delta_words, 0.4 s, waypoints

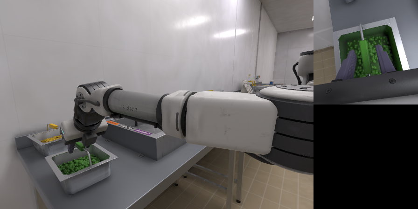R -249 211 472, -47 75 47, 70 0 71, 40. Base. Camera 312, 0 17 98, 100 2 0

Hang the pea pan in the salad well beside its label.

R away 1 tipnear 1 tipright 1 close 40 B500500500
